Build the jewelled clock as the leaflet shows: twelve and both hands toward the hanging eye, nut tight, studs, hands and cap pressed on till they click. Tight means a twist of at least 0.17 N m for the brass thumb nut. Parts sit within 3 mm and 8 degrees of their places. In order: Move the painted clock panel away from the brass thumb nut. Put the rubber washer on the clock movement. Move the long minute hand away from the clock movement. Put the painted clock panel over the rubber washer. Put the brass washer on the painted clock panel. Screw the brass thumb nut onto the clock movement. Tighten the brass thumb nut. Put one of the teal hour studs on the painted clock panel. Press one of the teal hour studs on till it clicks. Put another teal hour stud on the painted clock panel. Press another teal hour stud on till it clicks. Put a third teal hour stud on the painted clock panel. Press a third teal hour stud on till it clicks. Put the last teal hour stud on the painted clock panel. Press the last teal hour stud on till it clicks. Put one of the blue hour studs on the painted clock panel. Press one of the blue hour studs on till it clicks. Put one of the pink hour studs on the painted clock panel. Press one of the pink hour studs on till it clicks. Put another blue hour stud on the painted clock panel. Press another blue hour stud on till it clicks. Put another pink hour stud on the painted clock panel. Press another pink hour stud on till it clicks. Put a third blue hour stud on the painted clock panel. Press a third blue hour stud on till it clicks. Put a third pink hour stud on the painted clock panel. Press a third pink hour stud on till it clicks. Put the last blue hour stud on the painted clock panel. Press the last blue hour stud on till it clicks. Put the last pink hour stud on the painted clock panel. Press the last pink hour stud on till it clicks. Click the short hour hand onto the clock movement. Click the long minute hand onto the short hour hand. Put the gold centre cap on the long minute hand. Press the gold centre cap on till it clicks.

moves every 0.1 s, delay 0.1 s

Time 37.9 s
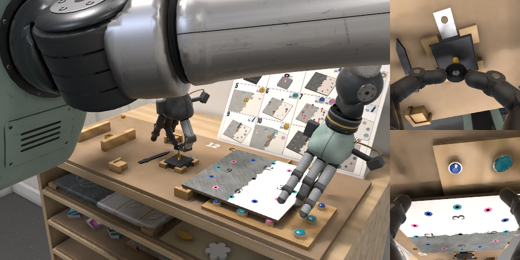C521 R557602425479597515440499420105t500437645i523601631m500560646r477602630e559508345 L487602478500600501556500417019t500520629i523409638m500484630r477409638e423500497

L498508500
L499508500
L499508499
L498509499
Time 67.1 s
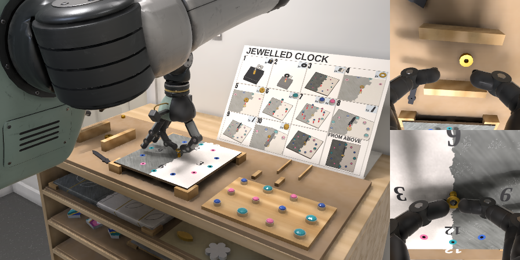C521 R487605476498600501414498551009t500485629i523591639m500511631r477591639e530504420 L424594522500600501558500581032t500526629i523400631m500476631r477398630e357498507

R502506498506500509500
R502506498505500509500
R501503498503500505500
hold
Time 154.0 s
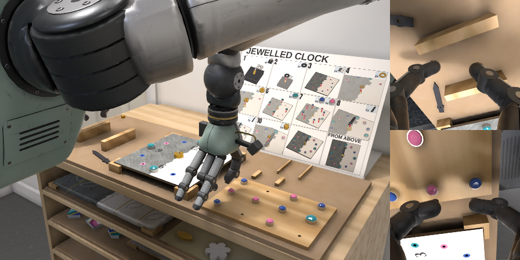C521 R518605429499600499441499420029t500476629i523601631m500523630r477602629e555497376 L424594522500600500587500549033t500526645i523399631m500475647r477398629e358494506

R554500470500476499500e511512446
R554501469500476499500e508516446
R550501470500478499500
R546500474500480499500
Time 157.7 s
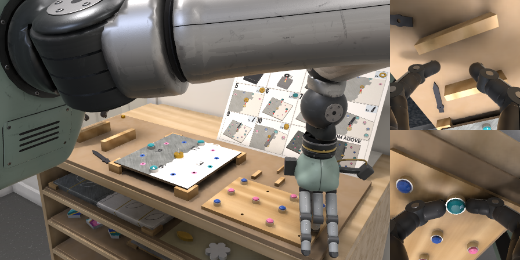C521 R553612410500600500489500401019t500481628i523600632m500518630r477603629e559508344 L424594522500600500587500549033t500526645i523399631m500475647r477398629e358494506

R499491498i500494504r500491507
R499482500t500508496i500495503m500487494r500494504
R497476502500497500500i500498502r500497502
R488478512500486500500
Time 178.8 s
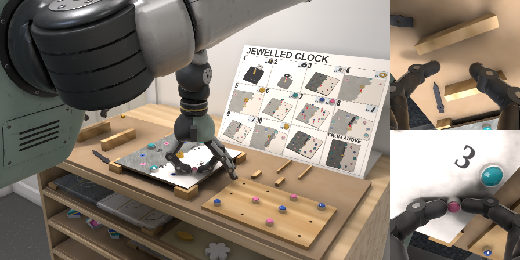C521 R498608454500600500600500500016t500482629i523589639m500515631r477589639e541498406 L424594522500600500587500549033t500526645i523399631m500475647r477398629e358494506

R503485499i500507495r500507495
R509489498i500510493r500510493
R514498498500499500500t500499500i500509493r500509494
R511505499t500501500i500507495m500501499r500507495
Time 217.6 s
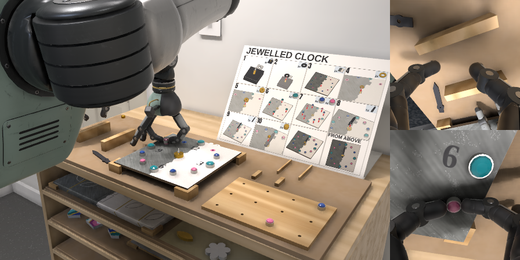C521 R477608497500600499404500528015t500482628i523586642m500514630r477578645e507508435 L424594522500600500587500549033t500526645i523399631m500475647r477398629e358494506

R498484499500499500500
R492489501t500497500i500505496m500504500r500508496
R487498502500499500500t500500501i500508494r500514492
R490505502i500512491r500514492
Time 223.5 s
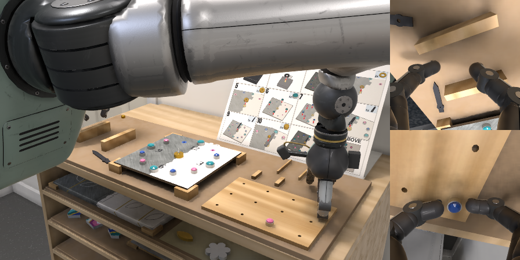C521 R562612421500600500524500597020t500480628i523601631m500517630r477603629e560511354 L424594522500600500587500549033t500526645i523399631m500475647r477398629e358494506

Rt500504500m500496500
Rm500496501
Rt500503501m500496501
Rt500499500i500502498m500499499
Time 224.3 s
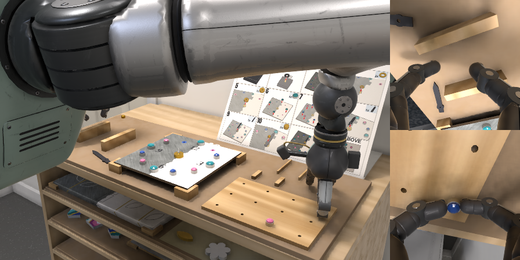C521 R562612422500600500524500597012t500483628i523597634m500512630r477599632e560511354 L424594522500600500587500549033t500526645i523399631m500475647r477398629e358494506

R499483499i500494504r500494505
R498477501i500495503r500493505
R490474510t500505498i500496503m500493497r500493505e499487509
R479477521i500494504r500493504e498483523
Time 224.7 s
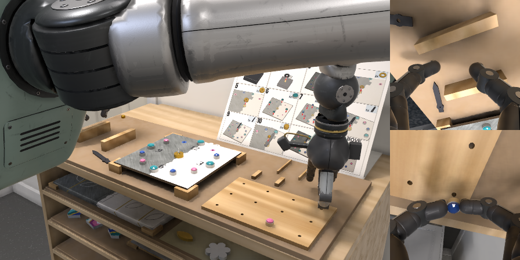C521 R561605422500600500525500597011t500483628i523590639m500512630r477591638e560507354 L424594522500600500587500549033t500526645i523399631m500475647r477398629e358494506

R468485535i500495503r500494504e496481540
R460495544i500499501r500495503e494486550
R457499547i500499500r500496502e491493555
R456500547e488497555
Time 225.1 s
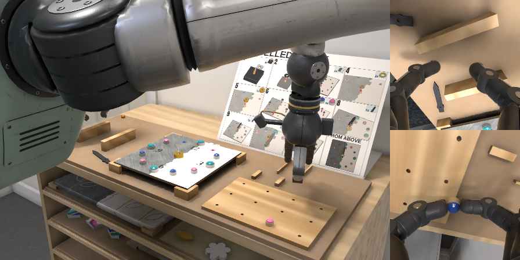C521 R547600438500600500524500597011t500484628i523586642m500512630r477585642e557501373 L424594522500600500587500549033t500526645i523399631m500475647r477398629e358494506

R457499546e484500555
R457499546i500497501r500498501e481501553
R456499547i500496502r500497501e476502554
R456499547i500495502e472502552
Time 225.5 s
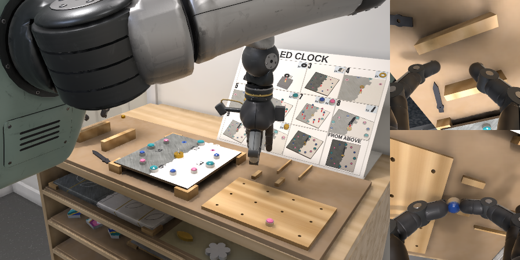C521 R528600459500600499525501597011t500484628i523583643m500512630r477582644e548501396 L424594522500600500587500549033t500526645i523399631m500475647r477398629e358494506

R457499547e468503550
R458499545i500497501m500492496r500498501
R457499546
R458500545
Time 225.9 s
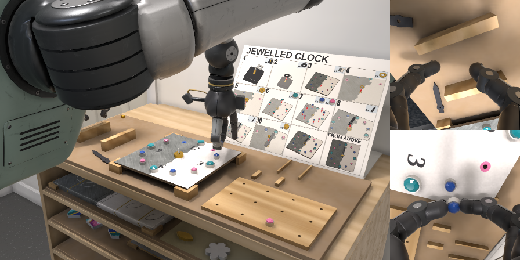C521 R508600479500600499525501597011t500484628i523578645m500512630r477579645e532503418 L424594522500600500587500549033t500526645i523399631m500475647r477398629e358494506

R461500542
R465500537e454504533
R477508525
R489514512
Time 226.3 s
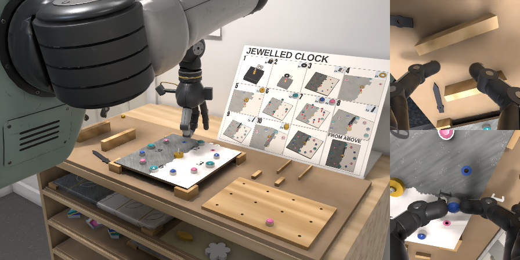C521 R493601496500600499524501597011t500483628i523578645m500512630r477578645e517505430 L424594522500600500587500549033t500526645i523399631m500475647r477398629e358494506

R496511503
R500503500
hold
hold
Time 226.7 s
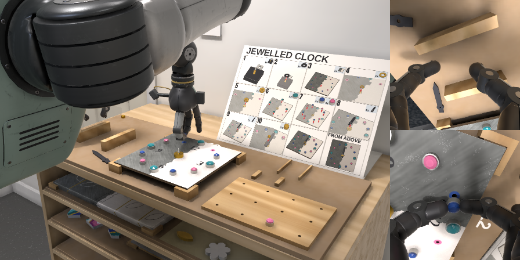C521 R490605500500600500524500597011t500483628i523578645m500512630r477578645e512508433 L424594522500600500587500549033t500526645i523399631m500475647r477398629e358494506

hold
R500499498
R500501498
R500504499500500501500
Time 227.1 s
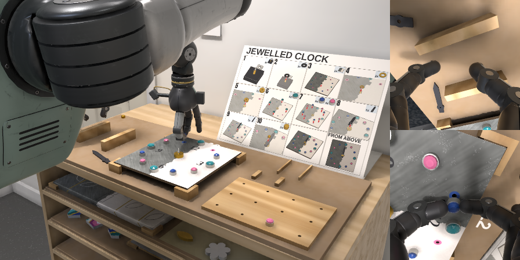C521 R490605500500600500524500597011t500483628i523578645m500512630r477578645e512508433 L424594522500600500587500549033t500526645i523399631m500475647r477398629e358494506

R500506499
R500506499
R500504498
R500502498
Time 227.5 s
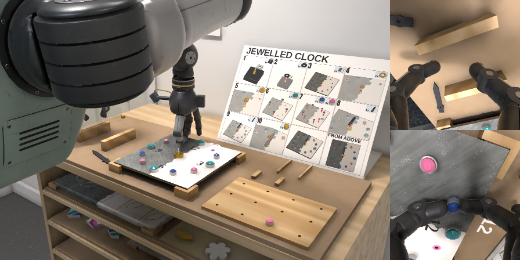C521 R490608500500600500524501597011t500483628i523578645m500512630r477578645e512510433 L424594522500600500587500549033t500526645i523399631m500475647r477398629e358494506

R500500498
hold
hold
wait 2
R501499497
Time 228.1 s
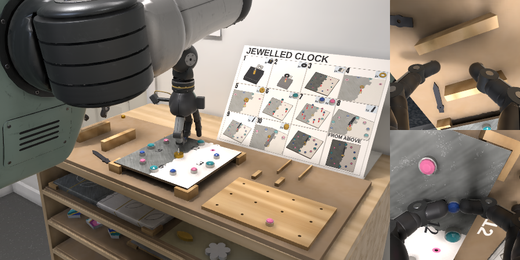C521 R490608500500600500524500597011t500484628i523578645m500512630r477578645e512510433 L424594522500600500587500549033t500526645i523399631m500475647r477398629e358494506

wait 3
Rt500504499m500494497
Rt500501500m500497499
Rt500499500m500500501
Rm500501500
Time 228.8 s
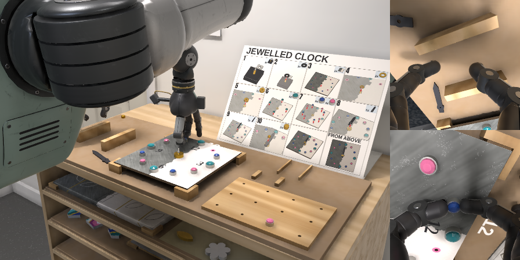C521 R490608499500600500524500597012t500483629i523578645m500513631r477578645e513510433 L424594522500600500587500549033t500526645i523399631m500475647r477398629e358494506

hold
R500498499t500499500m500501499
R500491499t500497499m500502499
R501484501t500494500m500504500
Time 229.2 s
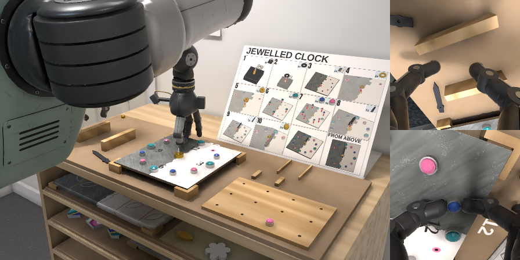C521 R490607499500600500524501597015t500482629i523578645m500515631r477578645e512509433 L424594522500600500587500549033t500526645i523399631m500475647r477398629e358494506

R503488507t500496500i500502499m500504500r500502499
R503497512500499500500t500499500i500512494r500513493
R502505508i500517491m500502500r500516491
R501509502t500501501i500516490r500516490
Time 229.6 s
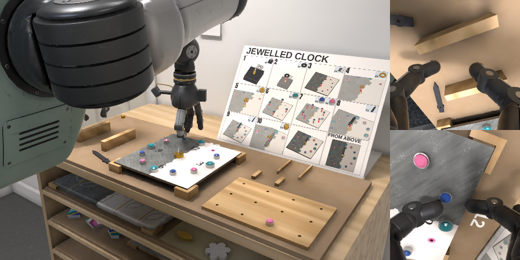C521 R491604503500600499524501597022t500478628i523585642m500518630r477585642e508509435 L424594522500600500587500549033t500526645i523399631m500475647r477398629e358494506

R501511499i500511492r500513491
R500512498t500500502i500504497
R501512499i500506495
Rt500499504i500504497
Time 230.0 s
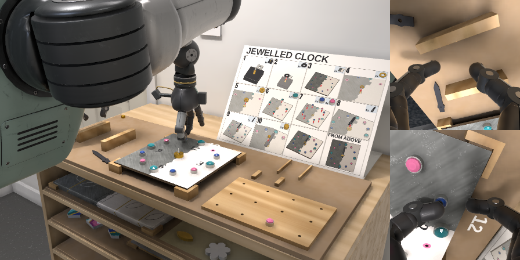C521 R491606503500600499524501597021t500480625i523597634m500519631r477600632e507511435 L424593522500600500587500549033t500526645i523399631m500475647r477398629e358494506

Rt500498505i500503497r500501499
Rt500498506
R501508500t500498507i500501499
R501504500
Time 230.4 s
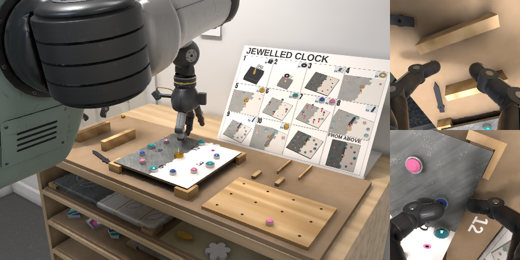C521 R491606503499600499524501597022t500480625i523601631m500519631r477601631e507511435 L424594522500600500587500549033t500526645i523399631m500475647r477398629e358494506

R501498500t500497508
R501493500t500497507
R501490496t500497506
R506489484t500498503
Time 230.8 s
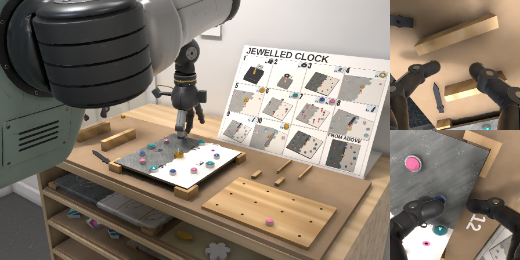C521 R491604504500600499523501597024t500478632i523601630m500519631r477601630e509509435 L424594523500600500587500549033t500526645i523399631m500475647r477398629e358494506

R512491470501501500500t500501498i500501499e533488481
R518496457t500502496r500501499e543489472
R522499448500501500500t500502496
R524499443r500501499
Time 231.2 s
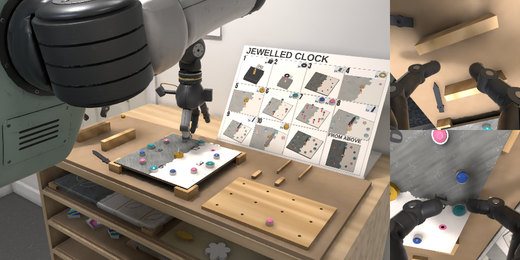C521 R497602490500600500525500597023t500478631i523602630m500519631r477601630e527504422 L424594522500600500587500549033t500526645i523399631m500475647r477398629e358494506

R524499442499501501500
R524499441499502500500e538496455
R525499440e535497452
R525499441499501500500e531499450
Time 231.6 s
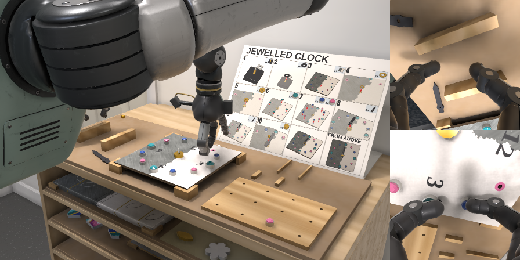C521 R508601465500600500527500596023t500479629i523602630m500519631r477602629e545503402 L424594522500600500587500549033t500526645i523399631m500475647r477398629e358494506

R525500440499501501500e527500447
R525500441499502500500e524502444
R526500440e519495441
R525500440499501500500e512493442
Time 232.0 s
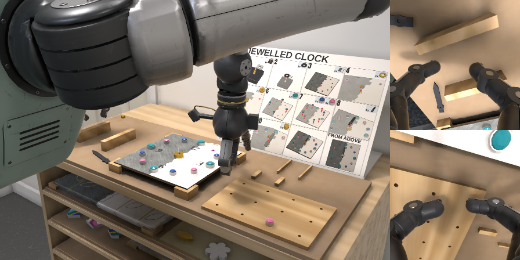C521 R520601439500600500529500596023t500479629i523602630m500519631r477602629e556502376 L424594522500600500587500549033t500526645i523399631m500475647r477398629e358494506

R524499442500501500500e509499437
R522499446500501500500e505505438
R520501452499501500500
R514509465499501500500
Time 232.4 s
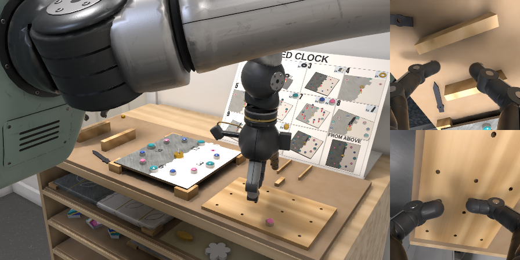C521 R531601415500600501530499595023t500479629i523602630m500519631r477602629e559504348 L424594522500600500587500549033t500526645i523399631m500475647r477398629e358494506

R507515482
R503511493
hold
R499499499
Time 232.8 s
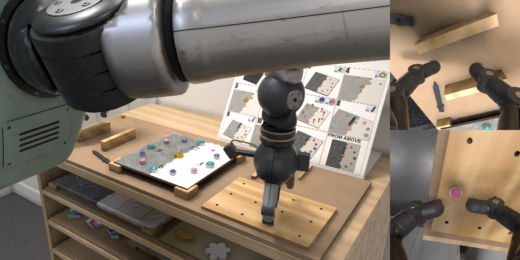C521 R534606408499600500531500595023t500479629i523602630m500519631r477602629e559507344 L424594522500600500587500549033t500526645i523399631m500475647r477398629e358494506

hold
R499499499
hold
R499500501
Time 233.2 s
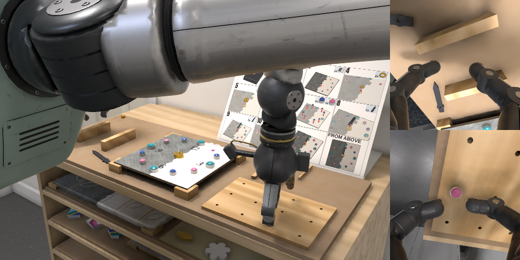C521 R534606407500600500531500595023t500479629i523602630m500519631r477602629e559507344 L424594522500600500587500549033t500526645i523399631m500475647r477398629e358494506

hold
R499499501
R499499500
hold
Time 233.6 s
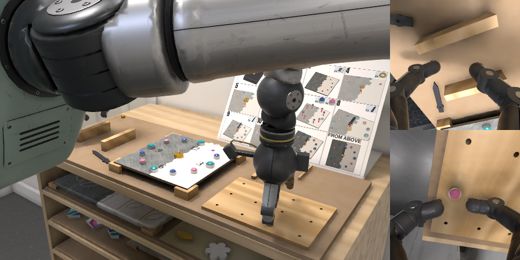C521 R534606408500600500531500595023t500479629i523602630m500519631r477602629e559507344 L424594522500600500587500549033t500526645i523399631m500475647r477398629e358494506

hold
R499507499
R498513500
R499515500
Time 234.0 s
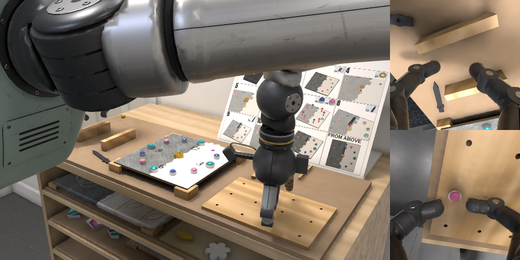C521 R534609408500600500531500595023t500479629i523602629m500519631r477602629e559508345 L424594522500600500587500549033t500526645i523399631m500475647r477398629e358494506

R499513500500501500500
R499507499
hold
hold
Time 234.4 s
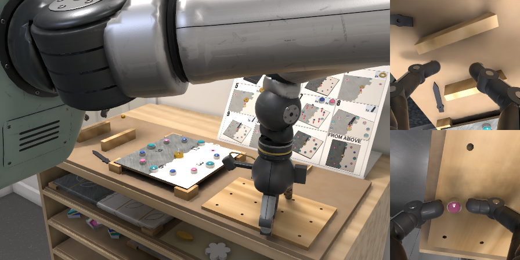C521 R533612408500600500531501595023t500479629i523602629m500519630r477602629e559510347 L424594522500600500587500549033t500526645i523399631m500475647r477398629e358494506

Rt500503500m500497500
Rt500504500m500496500
hold
Rt500504501m500496501
Rm500496501
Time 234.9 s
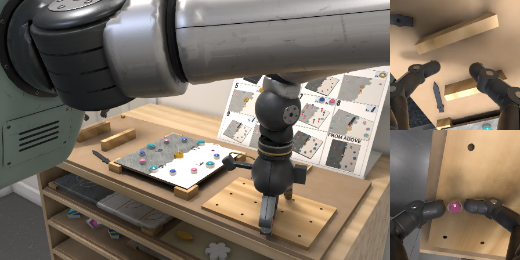C521 R533612408500600499531501595017t500482629i523602629m500516630r477602629e559510347 L424594522500600500587500549033t500526645i523399631m500475647r477398629e358494506

Rt500503500m500496500
Rt500504500m500495500
Rt500500499m500499499
Rt500502499i500498502m500496498r500498502
R500501499t500503498i500494505m500493496r500494505
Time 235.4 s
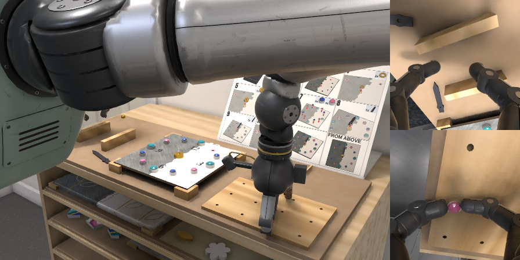C521 R533612408500600500531500595013t500483629i523602630m500514630r477602629e559510347 L424594522500600500587500549033t500526645i523399631m500475647r477398629e358494506

R500497499t500504498i500494505
R500491499t500505498i500494505m500493497r500494505
R499482499i500494505r500494505
R498476502t500503499i500494505m500496499r500494505e498487502
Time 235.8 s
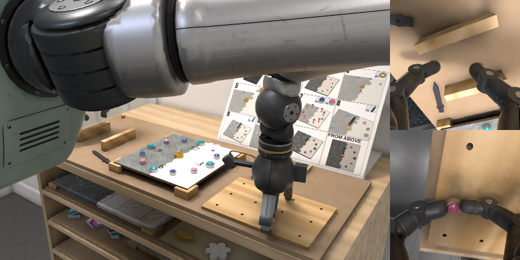C521 R534610408500600500532500595011t500484628i523596635m500513630r477596634e559508345 L424594522500600500587500549033t500526645i523399631m500475647r477398629e358494506

R494476515t500502499i500493505m500497499r500493505
R490478531i500498501r500498501
R485487548499501500500i500502499r500501499
R481495559500502500500i500501499r500501499
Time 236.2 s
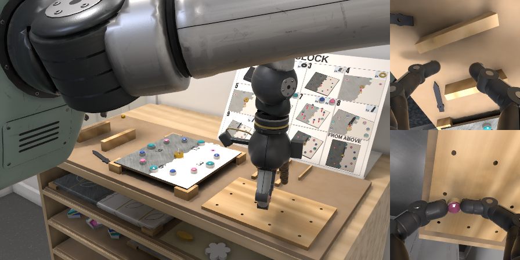C521 R531601415500600500532500595012t500483628i523590639m500513630r477590639e559503352 L424593522500600500587500549033t500526645i523399631m500475647r477398629e358494506

R479499563500502500500r500498501e489492570
R480499562e484494566
R480499562501501500500i500498501r500497502e480498562
R480499560501502500500i500498501e476501558
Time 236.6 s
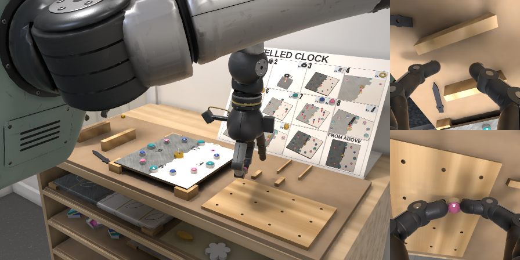C521 R522600445500600499534501594012t500483628i523591638m500513630r477589639e552499388 L424594522500600500587500549033t500526645i523399631m500475647r477398629e358494506

R481500560501502500500i500498501e472503556
R481500561501501500500i500498501e468506554
R482499557501501500500e465505549
R484500550i500498501m500496498r500499500
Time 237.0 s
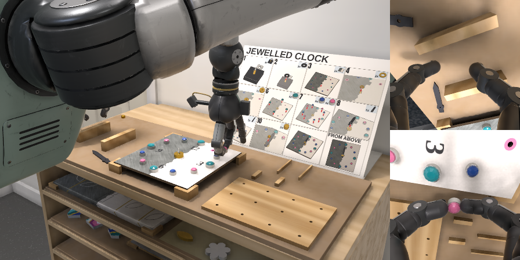C521 R513600472500600499536501593012t500483628i523588640m500513630r477588640e538500411 L424594522500600500587500549033t500526645i523399631m500475647r477398629e358494506

R489508534501501500500i500498501
R495515517i500498501r500498501
R499511505t500503499i500497502m500495498r500497502
R501503500t500502500i500498501m500497499r500498501
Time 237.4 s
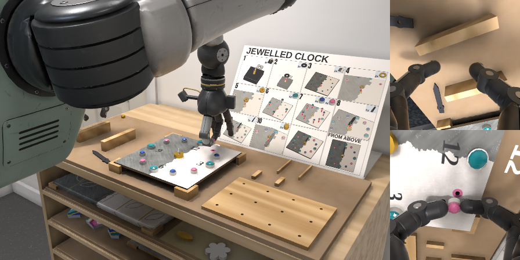C521 R508605486499600499538502593012t500483628i523586641m500513630r477586641e530505420 L424594522500600500587500549033t500526645i523399631m500475647r477398629e358494506

Ri500501500r500501500
Rt500502499i500502499r500502499
Ri500503498r500502499
hold
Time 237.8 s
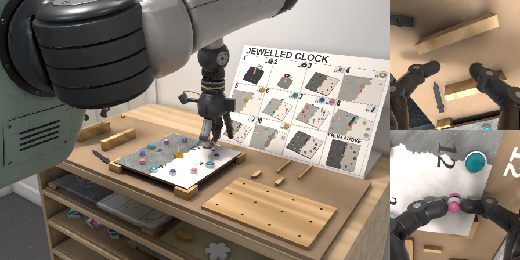C521 R509605486500600499538501593012t500483629i523586641m500513631r477586641e530505420 L424594522500600500587500549033t500526645i523399631m500475647r477398629e358494506

hold
R501499497r500501499
hold
hold
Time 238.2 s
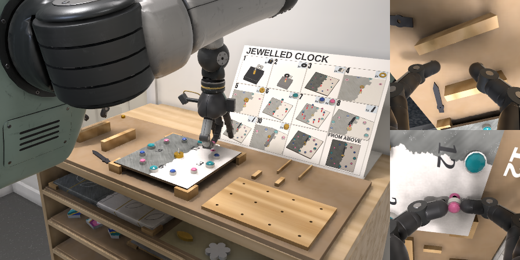C521 R509605485500600499538501593012t500483629i523588640m500513631r477587640e530505420 L424594522500600500587500549033t500526645i523399631m500475647r477398629e358494506

hold
R501503499
R501506499501500499500
R501507498
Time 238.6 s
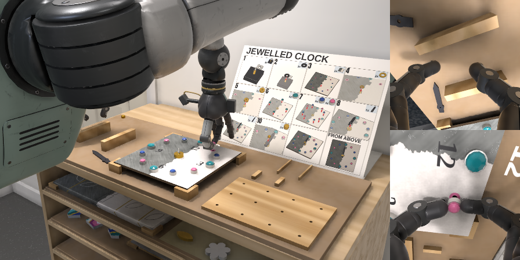C521 R509606486500600500538500593012t500483629i523588640m500513631r477588640e530505420 L424594522500600500587500549033t500526645i523399631m500475647r477398629e358494506

R501505498
R500503498
hold
hold
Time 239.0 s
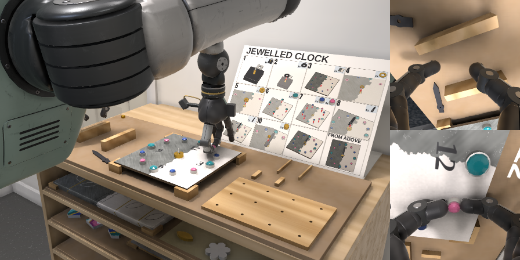C521 R509608485500600500538500593012t500484629i523588640m500513631r477588640e531507420 L424594522500600500587500549033t500526645i523399631m500475647r477398629e358494506

hold
R501499499500501500500t500501499m500498499
Rt500500501m500499500
Rt500499500m500501500
hold
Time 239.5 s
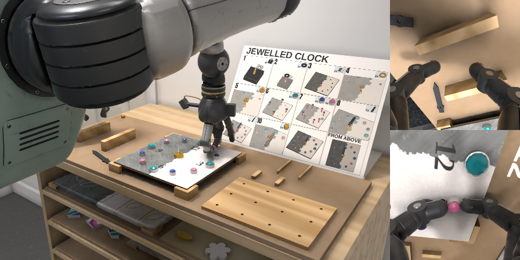C521 R509608485500600500538500592013t500483629i523588640m500514631r477588640e531507420 L424594522500600500587500549033t500526645i523399631m500475647r477398629e358494506

Rt500499500m500501500
R500498499t500498500m500502500
R500491499t500495500m500505500
R501484501i500501499r500501499
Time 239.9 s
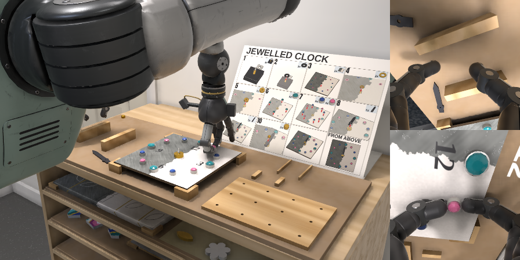C521 R509607485500600500538500592016t500481629i523588640m500516631r477588640e531506420 L424594522500600500587500549033t500526645i523399631m500475647r477398629e358494506

R504488507t500498500i500508495r500508495
R505498511500499500500i500510494r500510493
R504506508i500509494r500510493
R501509502i500507494r500507494
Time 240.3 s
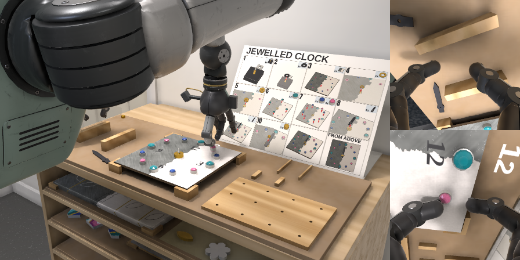C521 R511604489501600500538500593023t500478629i523597634m500519631r477595635e528506422 L424594522500600500587500549033t500526645i523399631m500475647r477398629e358494506

R501510499r500505496
R501513498
R501512499
Rt500499504
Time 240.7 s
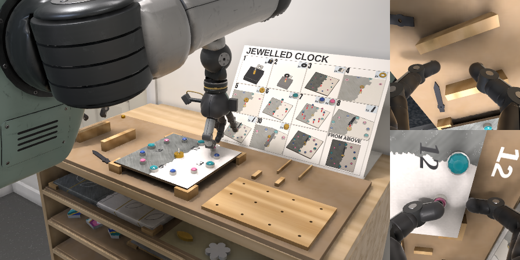C521 R511606489500600500538500593022t500480625i523598634m500519631r477602630e528507423 L424593522500600500587500549033t500526645i523399631m500475647r477398629e358494506

Rt500498506
Rt500498507
hold
Rt500498507 Lt500507502m500493502
Rt500498508 Lt500523504m500477504
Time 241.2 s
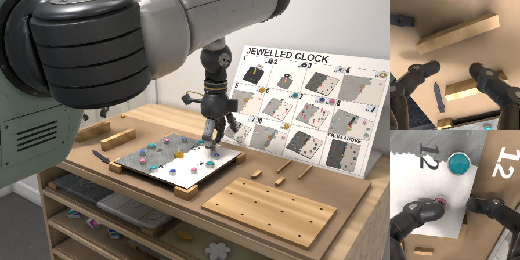C521 R511606489500600499538501593022t500480626i523598634m500519631r477602630e527507423 L424594522500600500587500549034t500526645i523399631m500475647r477398629e358494506

Lt500539502m500462502
Rt500497508 Lt500539499m500460498
Rt500497509 Lt500531496m500473496
Lt500518495
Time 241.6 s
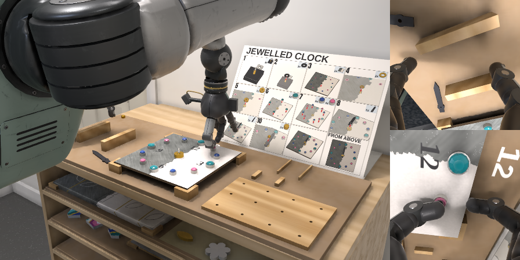C521 R511606489500600499538501593022t500480627i523598634m500519631r477602630e527507423 L424594522500600500587500549101t500558649i523399631m500439650r477398629e358494506

hold
Rt500496508 Lm500498499
L501500500500499500500t500500499i500498498m500501499
R501507500t500495508e500501500 L498501499500496500500t500496500m500505500
